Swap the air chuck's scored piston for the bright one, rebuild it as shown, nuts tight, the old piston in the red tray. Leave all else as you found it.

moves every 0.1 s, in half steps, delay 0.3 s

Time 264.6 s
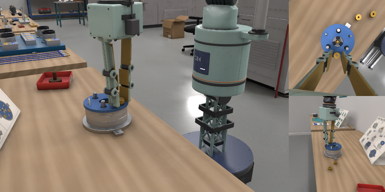C522 R482569430500600500560500580033e531413511

R499500502500422500500
R500500500500424500500
R501500498500424500500
R500500500500422500500
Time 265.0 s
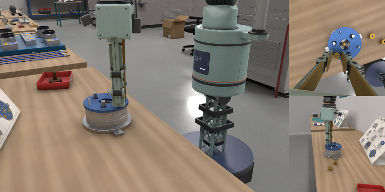C522 R482569430500600500496500600033e530413511

R500500500500422500500
R500500500500422500500
R500500500500422500500
R500500500500422500500
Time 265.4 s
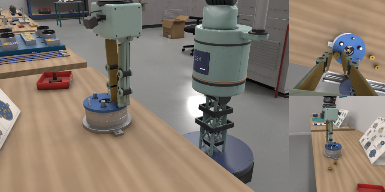C522 R482569430500600500447500585033e530413511

R500500500500422500500
R500500500500424500500
R498500499499424502500
R498500499499422502500
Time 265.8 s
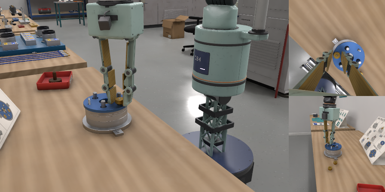C522 R482569430500600500405500532033e530413511

R500500500500422500500
R502500501500422500500
R500500500500422500500
R500498500500422500500
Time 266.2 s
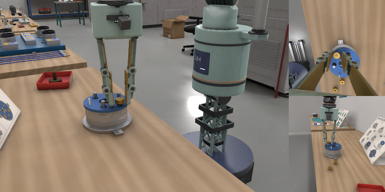C522 R482569430500600500404500473033e530413511

R500500500500422500500
R500500500500422500500
R500500500500422500500
R500500500500424500500
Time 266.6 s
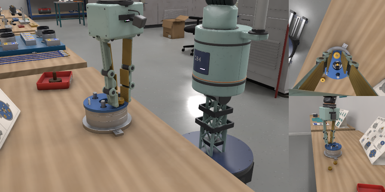C522 R482569430500600500431500428033e530413511

R500500500500424500500
R500500500500422500500
R500500500500422500500
R500500500500422500500
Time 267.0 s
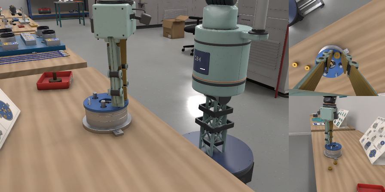C522 R482569430500600500484500401033e530413511

R500500500500422500500
R500500500500440500500
R500500500498472499500
hold
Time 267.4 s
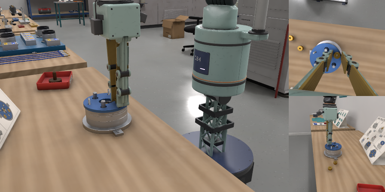C522 R482569430500600500550500413033e530413510

R500500500500502500500
R500500500500502500481
hold
hold
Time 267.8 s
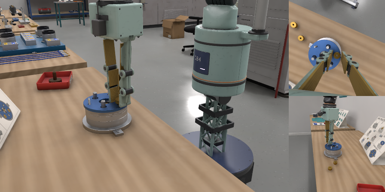C522 R482569430501600500566499425033e530413511

hold
hold
hold
hold
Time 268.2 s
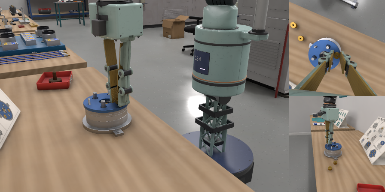C522 R482569430500600500566499425023e530413511

hold
R500500500500534500500
R500500500500568500500
R500500500500578500500
R500500500500578500500
R500500500500578500500
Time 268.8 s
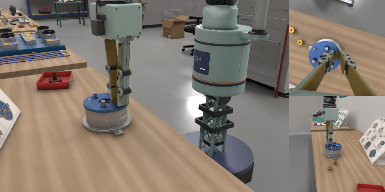C522 R482569430500600500551499414023e530413511

R500500500500578500500
R500498500500578500500
R500498500500578500500
R500498500501578498500
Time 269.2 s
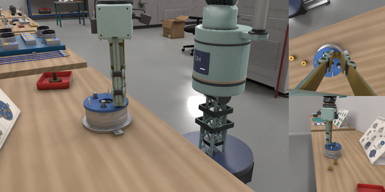C522 R482569430500600499500499400023e530413511

R500498500501578498500
R500500500500578500500
R500498500500578500500
R500498500501578498500
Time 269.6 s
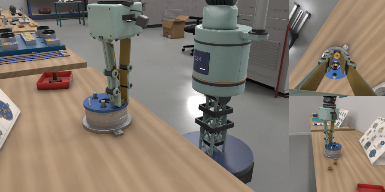C522 R482569430500600499437500422023e530413511

R500498500501578498500
R500498500500578500500
R500500500500580500500
R500498500500578500500
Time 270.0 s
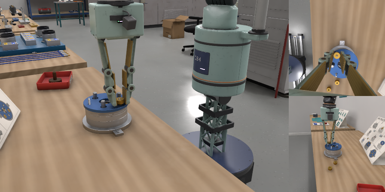C522 R482569430500600500404500472023e530413511

R500498500500578500500
R500498500500578500500
R500498500500578500500
R500498500500578500500
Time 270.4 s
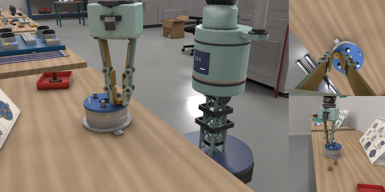C522 R482569430500600500405500532023e531413511

R500498500500578500500
R500498500500578500500
R500498500500578500500
R500498500500578500500
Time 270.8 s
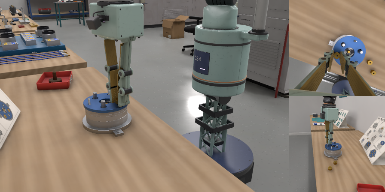C522 R482570430500600500434500575023e531413510

R500498500498578499500
R500498500498580499500
R500498500500580500500
R500498500500578500500
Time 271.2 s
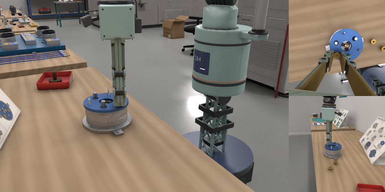C522 R482570430500600500496500600023e531413510

R500498500500578500500
R499500502498580499500
R500500500498580499500
R500500500500580500500
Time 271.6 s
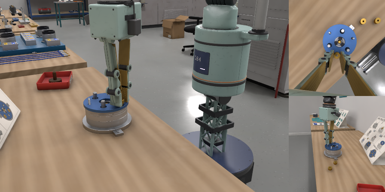C522 R482570430500600500554500584023e531413510

R500500500500500500500
hold
hold
hold
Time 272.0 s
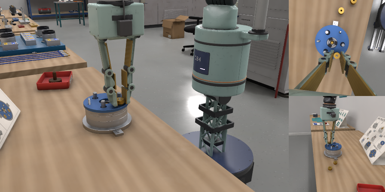C522 R482569430500600500589500545023e530413511

hold
R500500500500504500500
R500500500500530500500
R500500500500560500500
R500500500500574500500
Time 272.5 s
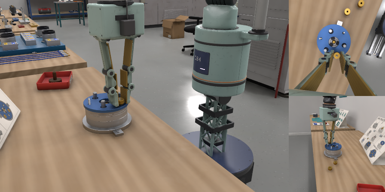C522 R482570430500600499581501558023e530413511

R500500500500570500500
R500500500500542500500
hold
hold
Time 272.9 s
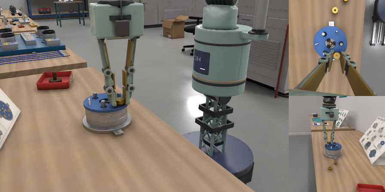C522 R482570430500600499595500532024e531413511

R500500500500502500500
R500500500500502500511
hold
hold
hold
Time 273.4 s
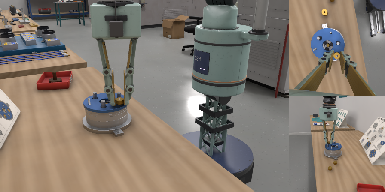C522 R482570430500600499600500507023e530413511

hold
hold
R500488500500480500500
R500474500503460499500
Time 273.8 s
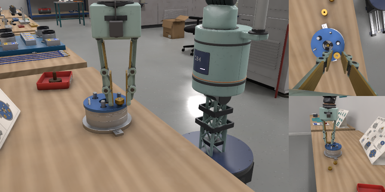C522 R482570430500600499600500507034e530413511

R500456500503442499500
R499452502500432500500
R495466516500428500500
R490486529500426500500
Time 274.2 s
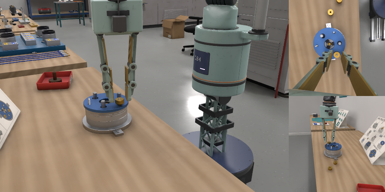C522 R482566430500600500596500527034e531412511

R482498545501426498500
R481498563501428498500
R477498574500428500500
R473498580500430500500
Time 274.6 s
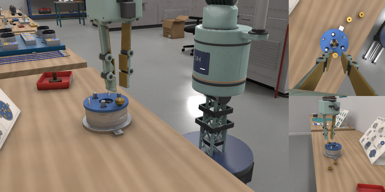C522 R481560434500600500567500574034e532407516

R474500582503430499500
R473502584503430499500
R474516582503430499500
R472530581504430500500
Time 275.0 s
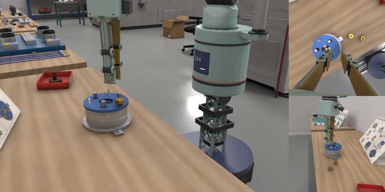C522 R476559451500600499518501598034e529400524

R473552580503430502500
R475566576502430501500
R479564567502430501500
R483554553502428501500
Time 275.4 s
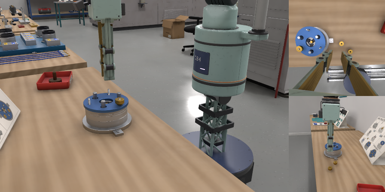C522 R470564469500600499465501594034e524396533

R490538536502438501500
R494526518503458502500
R499512506503476502500
R500502500
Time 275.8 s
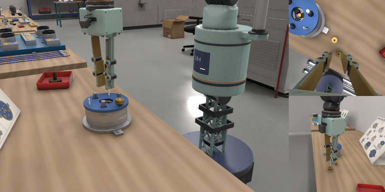C522 R466577482501600499422501562034e516399536

hold
hold
R500516500
R502530501
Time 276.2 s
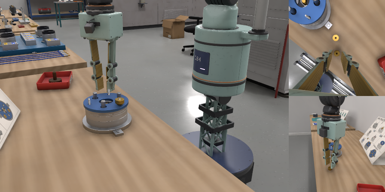C522 R465580484500600500413500549034e514401535

R500532500500500500503
R502522501
R500512500
hold
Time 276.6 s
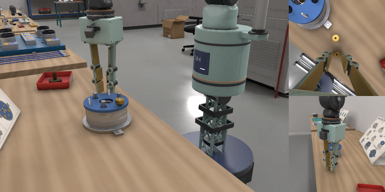C522 R465583484500600500413500549034e513403534

hold
R500498500498500499480
R500500500
R499500502500500500500
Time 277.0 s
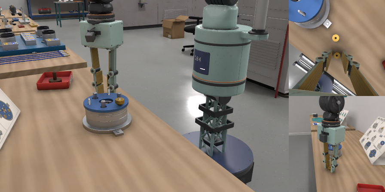C522 R465586484500600500413500549037e512405533

hold
hold
hold
R500500500500500500492
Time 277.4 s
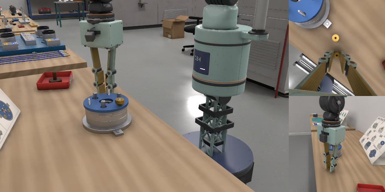C522 R465586484500600500413500549023e512405533

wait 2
R501486494500480500500
R502470489500456500500
R504442481500438500500
R506422474500426500500
R509408461501422498500
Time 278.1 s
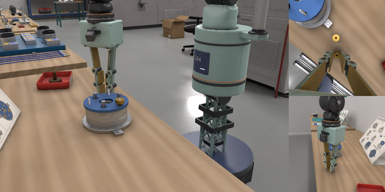C522 R465585483500600500410500544023e512404533

R511414451501420498500
R512438442501420498500
R513464440500422500500
R512488437500422500500
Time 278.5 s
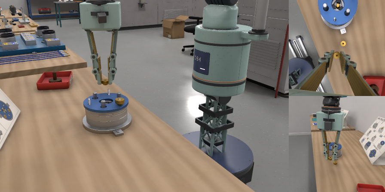C522 R466572479500600499400500499023e519396536

R514498438498420499500
R513502440498422499500
R512500444497422501500
R509500454497422501500
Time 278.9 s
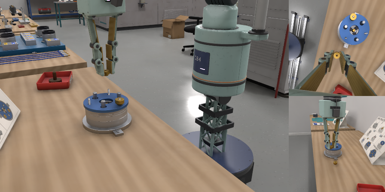C522 R469559465500600501424501435023e524396532

R508502463497420501500
R505506475498420499500
R503508483498424499500
R501514491498432499500
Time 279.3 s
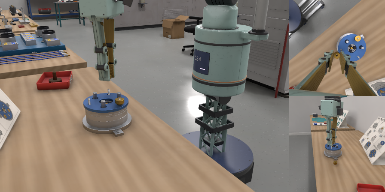C522 R472560454500600501467501406023e526401526

R501516498498442499500
R502510501497466501500
R500504500
hold
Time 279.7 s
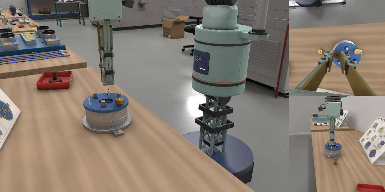C522 R472562449500600501532501405023e526403523

hold
hold
R502504501
R502508501501500498500
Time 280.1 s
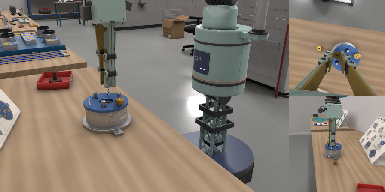C522 R472563449500600500546500411023e526403523

R500510500
R500510500
R500510500
R500510500
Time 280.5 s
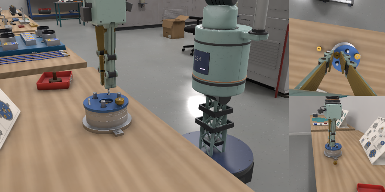C522 R473564449500600500546500411023e525404522

R500510500
R500510500
R500508500
R500508500
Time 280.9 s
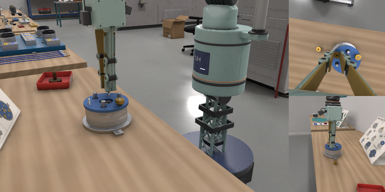C522 R473566449501600500546500411023e525405522

R500506500
hold
hold
R500504500500534500500
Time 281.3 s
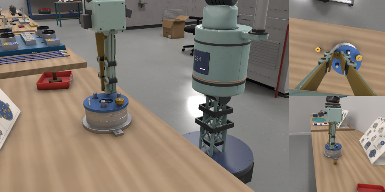C522 R473568449501600500546500411023e524406521

R500504500500568500500
R500504500500578500500
R500504500500578500500
R500504500500580500500
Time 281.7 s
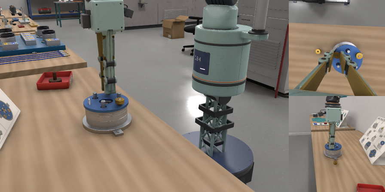C522 R473568449501600500536500407023e524406521

R500504500500580500500
R500504500502580501500
R500504500502580501500
R500504500500580500500
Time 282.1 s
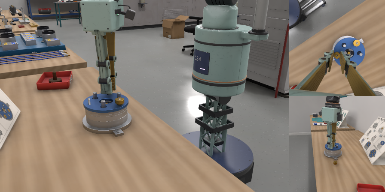C522 R473568449501600500470500405023e524406521

R500504500498580499500
R500504500500580500500
R500504500502580501500
R500504500500578500500
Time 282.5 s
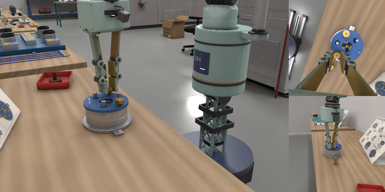C522 R473568449500600500421500439023e525406521

R500504500498580499500
R500504500500580500500
R500504500502580501500
R500504500500580500500
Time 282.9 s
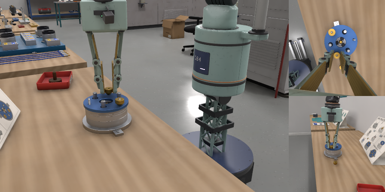C522 R473568449500600500400500495023e525406521

R500504500498580499500
R500504500500580500500
R500504500501580498500
R500504500500580500500
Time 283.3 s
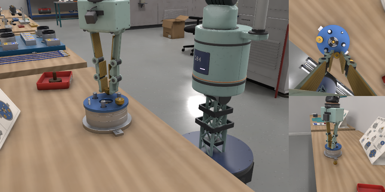C522 R473568449500600500416500554023e525406521

R499504502500578500500
R500504500500578500500
R500504500500580500500
R500504500500580500500
